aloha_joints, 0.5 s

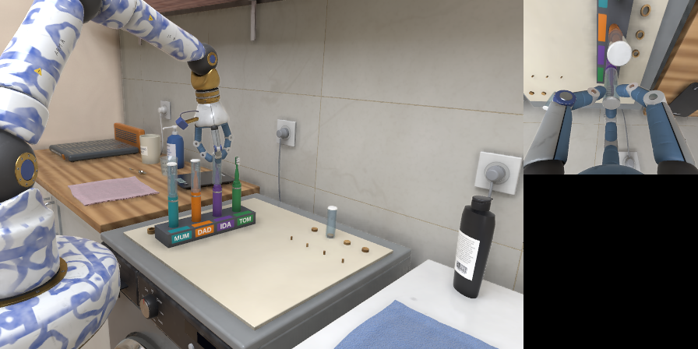R joints -43 36 -33 84 19 56 -55, 585 191 209, 18 1 -98, 45 89 9, 18, tips 0 -16 145, 16 8 146, -15 9 144. Torso joints 588. Base. Camera -27 -634 441, 66 70 -26, 73 -68 3
[-0.757, 0.620, -0.576, 1.464, 0.336, 0.984, -0.957, 0.13, 0.000, -0.016, 0.145, 0.016, 0.008, 0.146, -0.015, 0.009, 0.144, 0.588, 0.000, 0.000, 0.000]

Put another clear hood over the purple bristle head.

[-0.746, 0.648, -0.557, 1.487, 0.349, 0.934, -0.966, 0.15, 0.000, 0.012, 0.127, -0.021, -0.013, 0.112, 0.018, -0.009, 0.120, 0.587, 0.000, 0.000, 0.000]
